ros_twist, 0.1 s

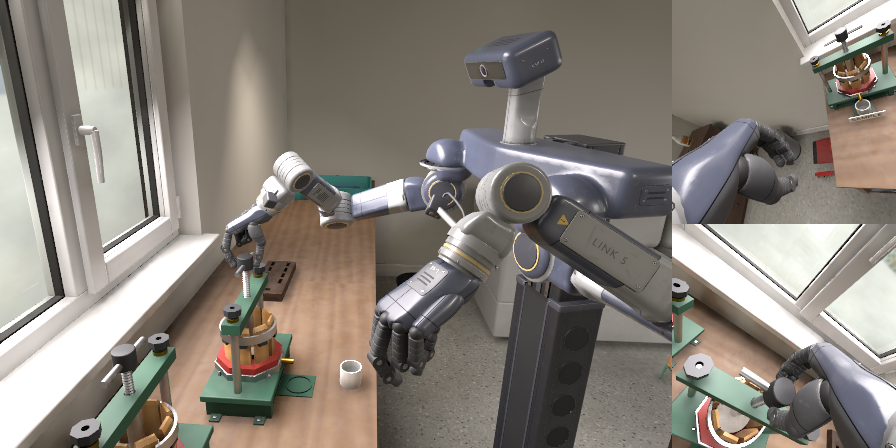R 578 -166 327, 1 2 -100, 95 -31 0, 34, tips 15 20 124, 23 70 125, 6 67 125, -10 43 56, -22 41 51. L 397 381 403, 0 0 -100, -98 -17 0, 16, tips 15 -31 125, 24 -63 125, 6 -63 125, -10 -41 66, -21 -39 60. Base. Camera 576 818 735, -20 -93 -31, -98 21 1

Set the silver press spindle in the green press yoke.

right_twist: {linear: {x: -0.002, y: 0.006, z: 0.003}, angular: {x: 0.00, y: 0.00, z: 0.00}}
right_gripper: {position: 0.050}
right_thumb: {thumb_x: 0.000, thumb_y: -0.077, thumb_z: 0.000}
right_index: {index_x: -0.005, index_y: 0.082, index_z: 0.000}
right_middle: {middle_x: 0.000, middle_y: 0.091, middle_z: 0.000}
right_ring: {ring_x: 0.002, ring_y: -0.018, ring_z: 0.040}
right_little: {little_x: -0.004, little_y: -0.010, little_z: 0.029}
left_twist: {linear: {x: 0.000, y: 0.000, z: 0.000}, angular: {x: 0.00, y: 0.00, z: 0.00}}
left_gripper: {position: 0.017}
left_thumb: {thumb_x: 0.000, thumb_y: 0.000, thumb_z: 0.000}
left_index: {index_x: 0.000, index_y: 0.000, index_z: 0.000}
left_middle: {middle_x: 0.000, middle_y: 0.000, middle_z: 0.000}
left_ring: {ring_x: 0.000, ring_y: 0.000, ring_z: 0.000}
left_little: {little_x: 0.000, little_y: 0.000, little_z: 0.000}
cmd_vel: {linear: {x: 0.000, y: 0.000}, angular: {z: 0.00}}
